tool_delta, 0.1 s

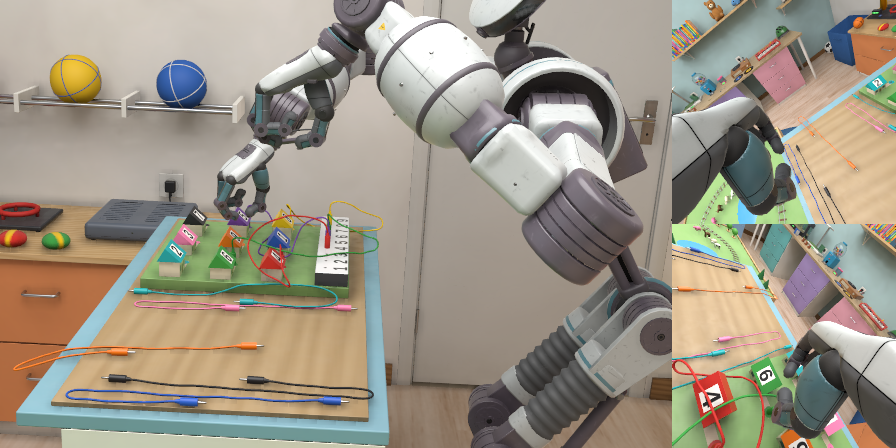R -181 536 1828, -3 100 5, -80 1 -60, 7, tips 24 38 133, 26 78 135, 8 54 93. L -62 282 1355, 0 100 0, 99 0 -11, 8, tips 24 -39 133, 26 -79 135, 9 -54 93. Base. Camera 688, 1 28 96, 100 -5 0

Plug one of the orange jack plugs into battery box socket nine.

R541528499500512483500t500500500i500500500m500500500 L500500500500500500501t500500500i500500500m500500499 B500500500
